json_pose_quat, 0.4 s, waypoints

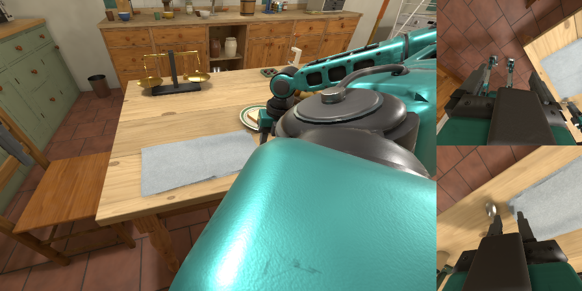R 158 -523 59, 1 0 -100, 89 45 1, 35. L 451 -42 242, 0 0 -100, 0 -100 0, 94. Camera 82 -73 447, 37 -65 -67, -87 -50 0
{"right": {"position": [0.158, -0.523, 0.059], "rotation": [0.005, 0.524, 0.852, 0.002], "gripper": 0.035}, "left": {"position": [0.451, -0.042, 0.242], "rotation": [0.000, 1.000, 0.001, 0.000], "gripper": 0.094}}

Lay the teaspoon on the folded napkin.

{"right": {"position": [0.153, -0.534, 0.058], "rotation": [0.005, 0.533, 0.846, 0.002]}}
